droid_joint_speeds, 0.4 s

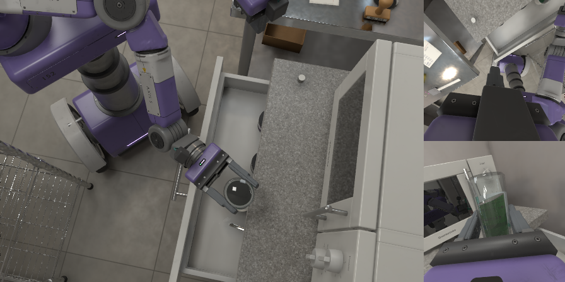R joints -59 107 -55 87 43 -65 -142, 630 94 233, 96 25 16, 27 -95 -14, 60. L joints 10 8 0 113 -23 59 3, 378 295 371, 0 0 -100, 0 -100 0, 0. Torso joints 280. Camera 675 -11 1040, -22 14 -97, 56 83 0

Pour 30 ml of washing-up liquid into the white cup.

[-0.05, 0.05, -0.04, -0.02, 0.05, 0.02, -0.19, 0.47, 0.00, 0.00, 0.00, 0.00, 0.00, 0.00, 0.00, 1.00, 0.000]
